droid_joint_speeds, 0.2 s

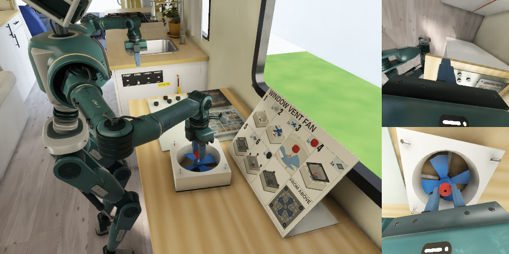R joints 62 81 -67 109 -96 87 -162, 386 -412 940, 0 -1 -100, 17 -99 1, 29. L joints 96 76 -86 129 98 -97 -43, 338 297 1033, 0 0 -100, 99 -11 0, 0. Torso joints 416. Base. Camera 89 -1067 1543, 31 77 -56, 93 -38 0

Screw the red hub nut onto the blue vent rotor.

[-0.05, -0.02, -0.03, -0.02, -0.04, -0.07, 0.00, 0.83, 0.00, -0.01, 0.00, 0.00, 0.00, 0.00, 0.00, 1.00, 0.000, 0.000, 0.000, 0.00]
